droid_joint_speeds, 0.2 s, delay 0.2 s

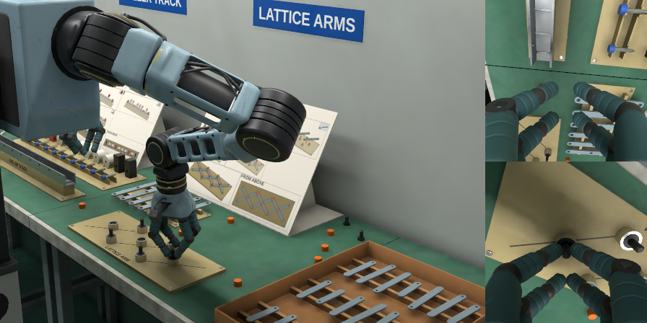R joints 59 48 -110 129 39 -70 -25, 269 -122 41, 9 5 -99, -49 87 0, 7, tips 18 -11 131, 19 12 131, -19 8 131, -19 -8 130. L joints 77 93 -104 127 -100 63 39, 326 336 131, 1 -14 -99, 100 9 0, 14, tips 19 15 131, 19 -15 131, -19 -15 131, -19 15 131. Torso joints 792. Base. Camera -491 -1167 662, 63 70 -32, 74 -67 1

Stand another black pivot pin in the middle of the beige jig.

[0.16, 0.11, 0.08, 0.24, 0.19, -0.15, -0.02, 0.85, 0.000, 0.000, 0.000, 0.000, -0.005, -0.003, 0.000, 0.005, 0.000, 0.000, 0.000, 0.000, 0.00, 0.00, 0.00, 0.00, 0.00, 0.00, 0.00, 0.87, 0.000, 0.000, 0.000, 0.000, 0.000, 0.000, 0.000, 0.000, 0.000, 0.000, 0.000, 0.000, 0.000, 0.000, 0.000, 0.00]
